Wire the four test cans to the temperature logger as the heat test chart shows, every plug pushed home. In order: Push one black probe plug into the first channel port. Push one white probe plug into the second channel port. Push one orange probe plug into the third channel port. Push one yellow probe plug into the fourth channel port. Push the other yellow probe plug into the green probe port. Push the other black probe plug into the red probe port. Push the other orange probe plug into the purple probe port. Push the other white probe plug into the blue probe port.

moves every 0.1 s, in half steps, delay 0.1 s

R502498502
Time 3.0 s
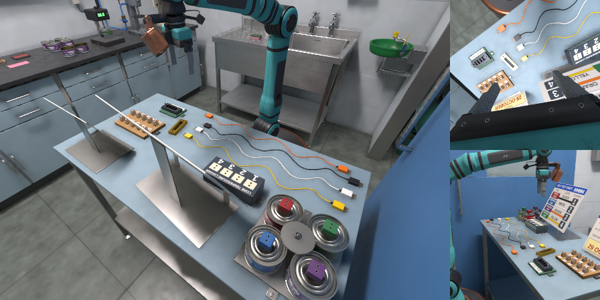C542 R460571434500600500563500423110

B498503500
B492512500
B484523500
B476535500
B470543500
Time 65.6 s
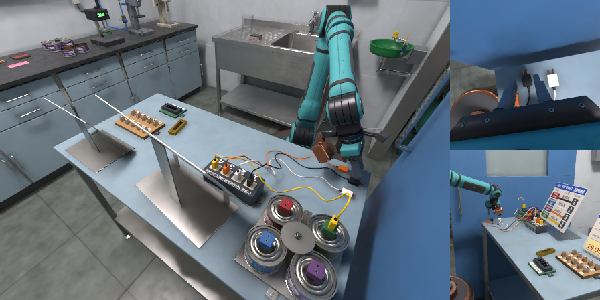C542 R610634367542587474447500415035

R500552502
R500538502
R500520502
hold
hold
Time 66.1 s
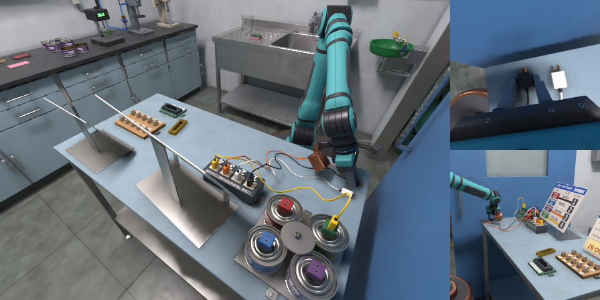C542 R610645367542587473446500416035

hold
R500496502500500500465
hold
hold
hold
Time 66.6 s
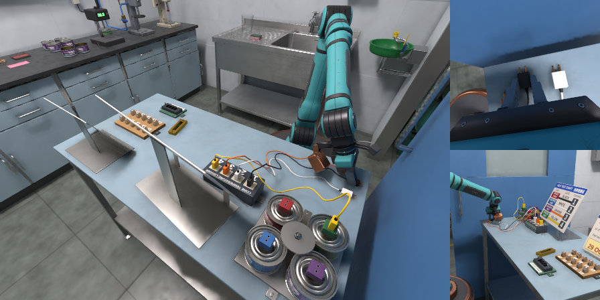C542 R610645367542587473446500416024

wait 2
R502480502
R500460502500500502500
R490428502502500506500
R476408501507500512500
R452394496515500521500
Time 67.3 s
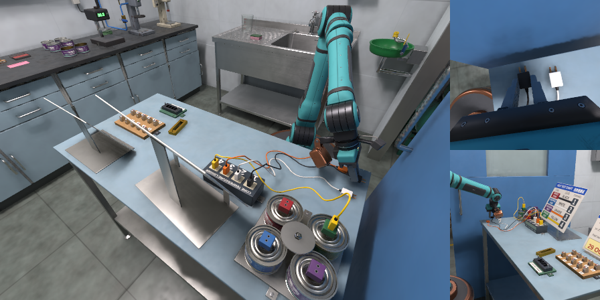C542 R609638367540588474446500416024

R431394489522500533500
R417404482528500543500
R413414474532500551500
R412426468537502554500
R412434466539502556500
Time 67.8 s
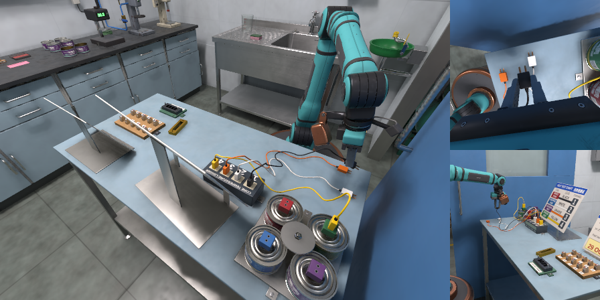C542 R594617364515598491446500416024

R412444464539502558500
R412448460539500560500
R412452458539500560500
R412456454539500560500
R412460450539500560500
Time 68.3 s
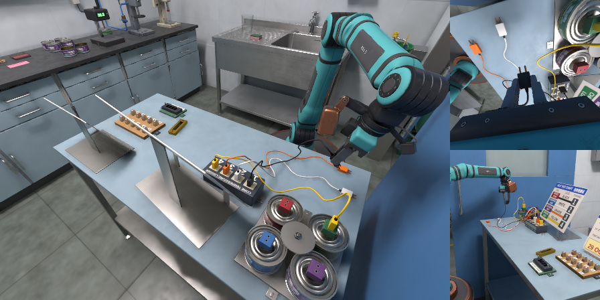C542 R575606355473594519445501417024

R409464446539500558500
R405470440537500556500
R401478437535500554500
R403490435530500549500
R409504434526500541500
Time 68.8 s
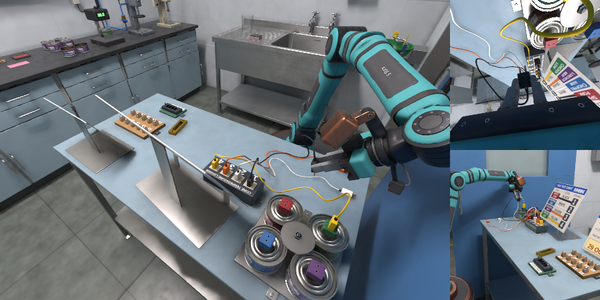C542 R555599342439567541444500417024

R423520442519500529500
R440534453513498519500
R460538468507498512500
R477532483
R490518492
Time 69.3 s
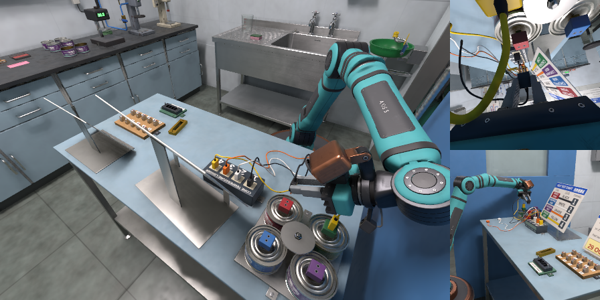C542 R541605331428550548444500417024

hold
R500502502
hold
hold
hold
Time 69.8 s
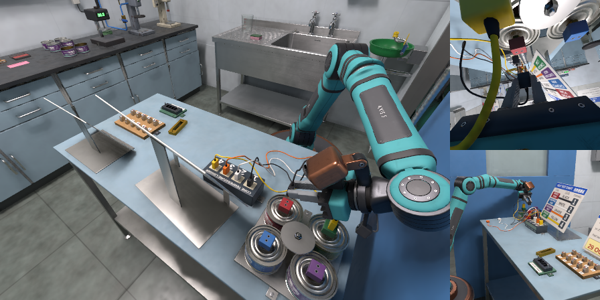C542 R540607330428550548444500417024

R500496502
hold
hold
hold
hold
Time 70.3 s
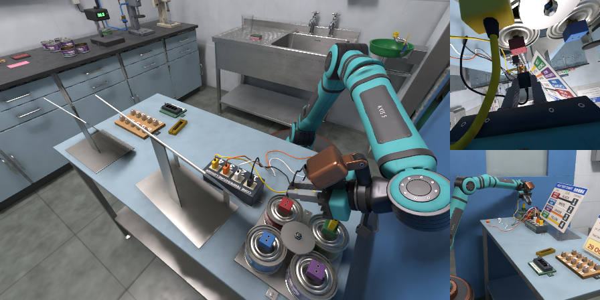C542 R540607330428550548444500417024

R500500502
R500504502
R500508502
R500510504
R500510504
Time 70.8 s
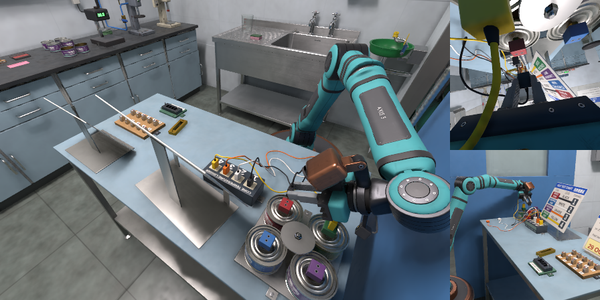C542 R540608330428550548444500417024

R500510504
R500510502500502500500
R500510502
R500510502
R500510504
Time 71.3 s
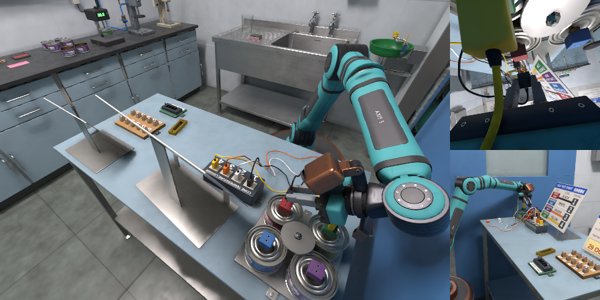C542 R540611330428550549444500417024

R500510504
R500510504
R500510502
R500510502
R500510502
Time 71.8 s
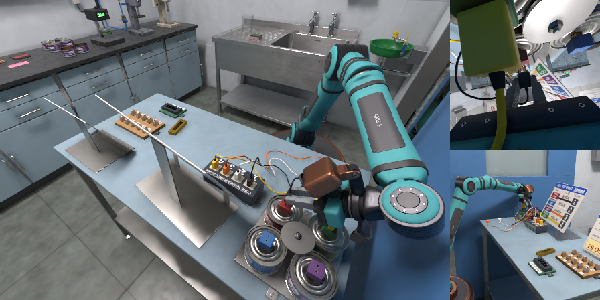C542 R540614330428550549444500417024

R500510502
R500510502
R500512504
R500512504
R500514504
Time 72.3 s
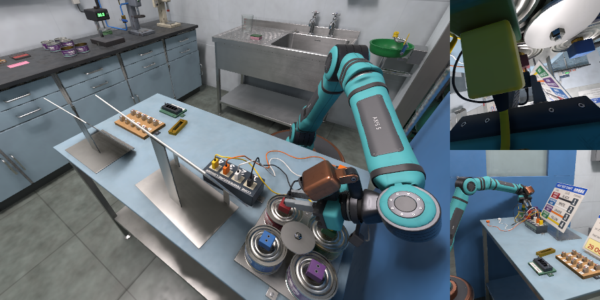C542 R540617330428550549444500417024

R498514502
R498518502
R498520502
R498522502
R498520504
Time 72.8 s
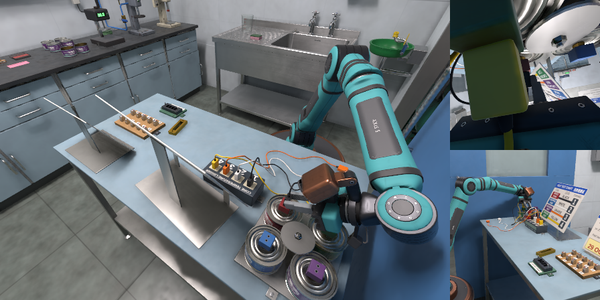C542 R540618330428549549444499417024

R498526504
R500498502
hold
hold
hold
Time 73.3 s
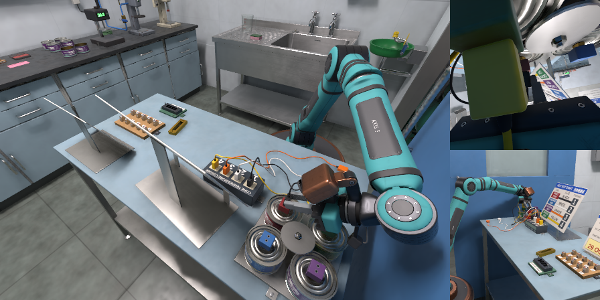C542 R540618330428550549444500417024

hold
hold
R500496504
hold
hold
hold
R500496502500500500511
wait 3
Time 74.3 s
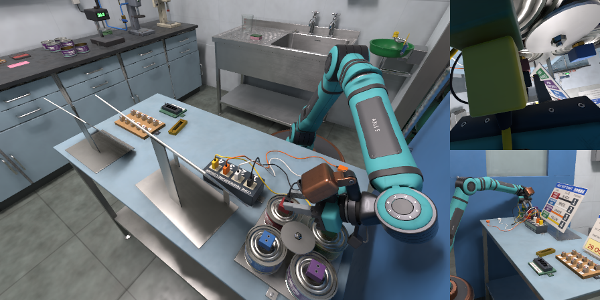C542 R540618330428550548444500417035

R502492502
R506476500
R510450498
R518418493500500498500
R528396499502494490500
R549394516509486474500
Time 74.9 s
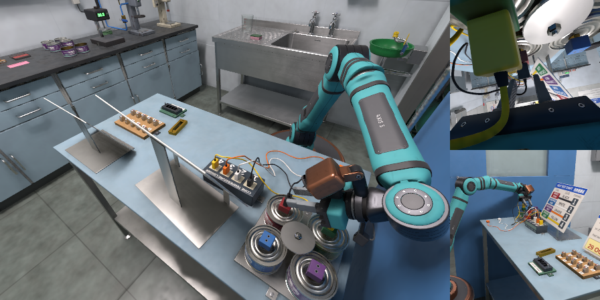C542 R541612329428550549444500417035

R564408537514474457500
R573436555519464443500
R573462563519454435500
R569484563519448431500
R565492561515442429500
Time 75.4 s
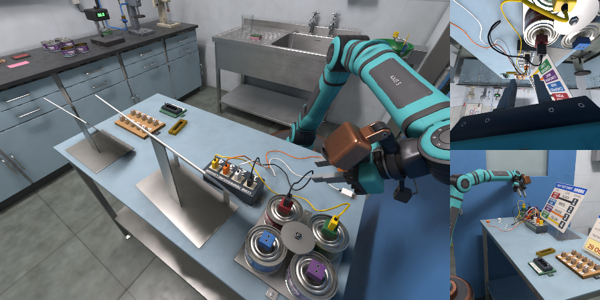C542 R554595336438567541465524409035

R559500557513438429500
R557502553507432432500
R555504551503428434500
R555504551497424438500
R551506552493422440500
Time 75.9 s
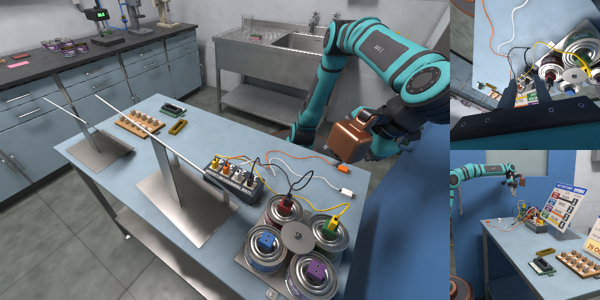C542 R567595348463589525527536411035

R550508550487420445500
R548510548483418447500
R548512546478418451500
R548514546472418455500
R548516546466418460500
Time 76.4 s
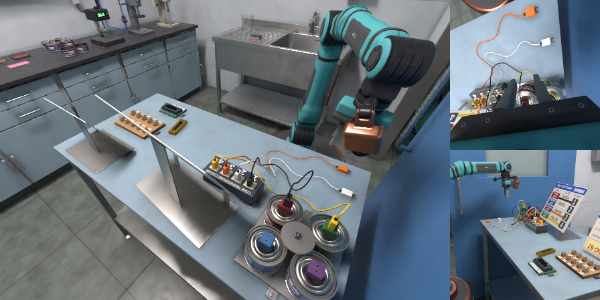C542 R578597358494600504583507444035

R548518548460418464500
R548520548456418466500
R550522548451420470500
R550526548447424475500
R550530548443426479500
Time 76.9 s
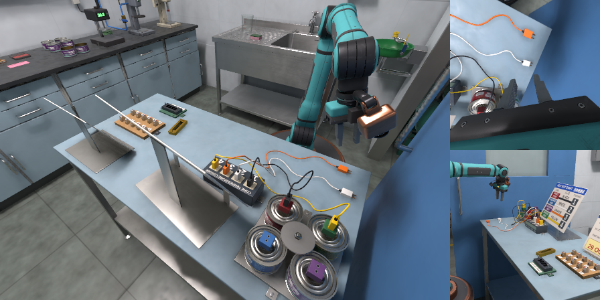C542 R589602367526595482597475506035

R552538548439430481500
R552546548437434485500
R552556546435442487500
R550564542439450491500
R542572534448460494500
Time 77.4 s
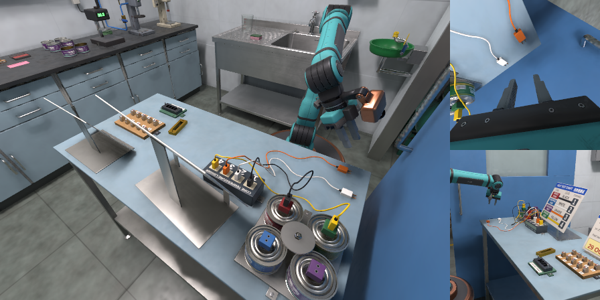C542 R600610377553576463574480564035

R531576525462472496500
R519570515474482497500
R510556508486490499500
R504540504492494500500
R502520504
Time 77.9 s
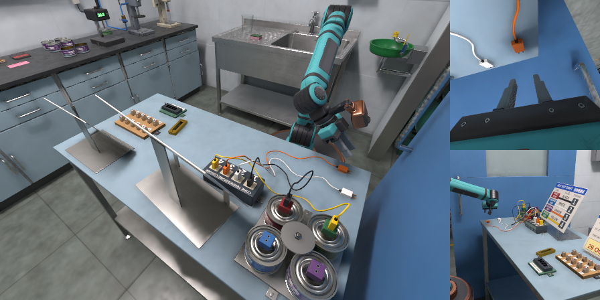C542 R607626382564562455559498581035

hold
hold
hold
R502512500
R502528500
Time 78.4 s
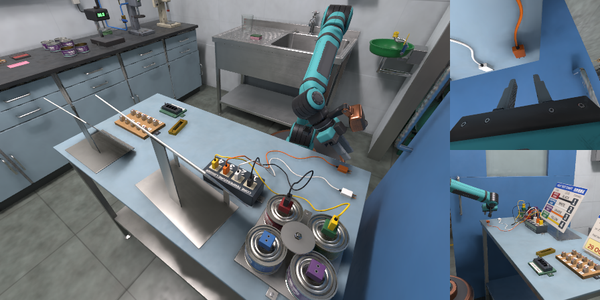C542 R607629382564562455558500582035

R502550500500502500500
R502560502
R502562502
R500554502
R500540502
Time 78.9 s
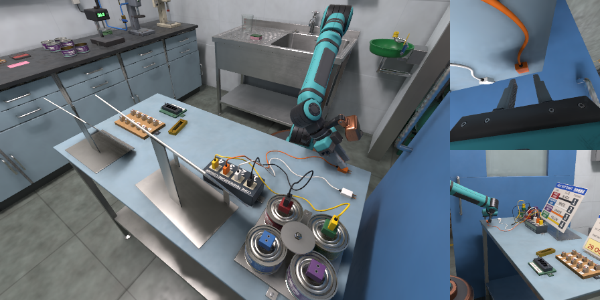C542 R607640382564562454558500581035

R500526502
hold
R502504502
hold
hold
R500498502
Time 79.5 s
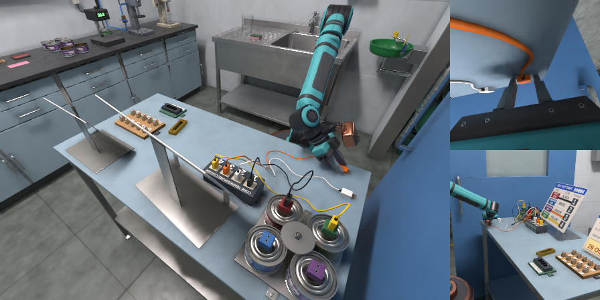C542 R607645382564562454558500581035

R500498502500500500465
hold
hold
hold
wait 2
R500480502
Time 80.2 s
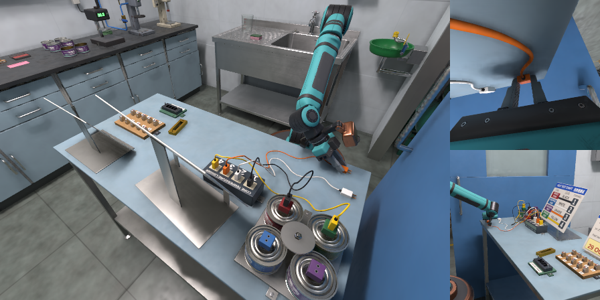C542 R607645382564562454558500581024

R500458502
R498422504
R496394506
R492362506
R486344509
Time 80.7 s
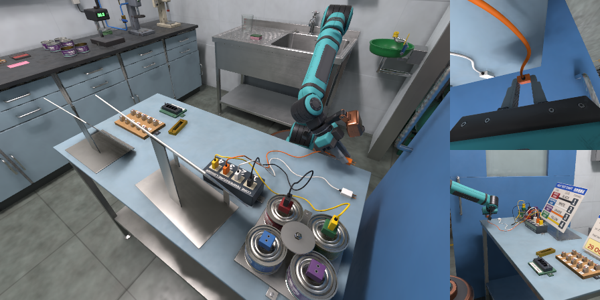C542 R606631382564562454558500581024

R480332507504504496500
R476332505510510492500
R470338499521520485500
R468348494531530480500
R463360486541538476500
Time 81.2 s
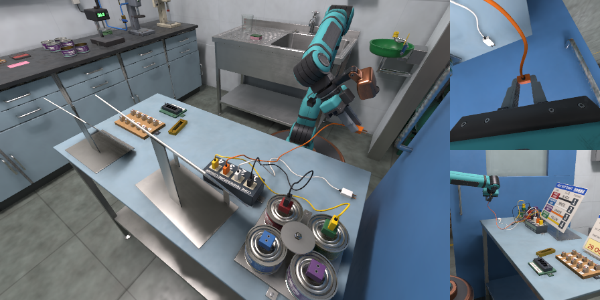C542 R601596383563563455564490576024

R461372476549544472500
R456386464553550469500
R454400452555554467500
R449420438556558467500
R448438426556558467500
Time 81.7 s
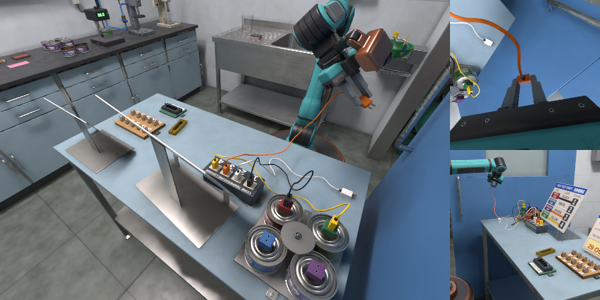C542 R592571376561566457579453539024

R448462416556560465500
R450480410556562465500
R452496408558564467500
R454506408558564467500
R456516410558564467500
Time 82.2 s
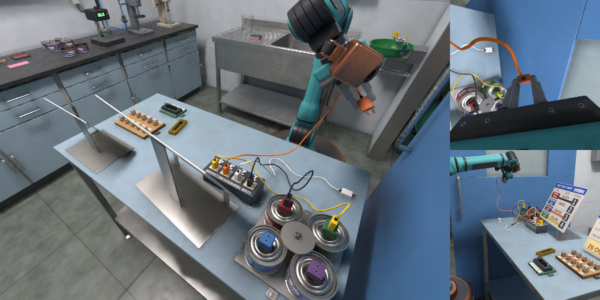C542 R581565358559570459567430477024

R458524410556566467500
R460530412557566469500
R462536412555566471500
R462540412555566471500
R462544412553566471500
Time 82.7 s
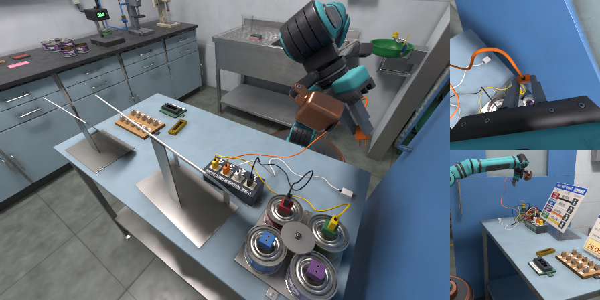C542 R572571337556573462526441424024

R462548410551566472500
R462550410549564474500
R459556406547562474500
R455560402545560476500
R453568396541554478500
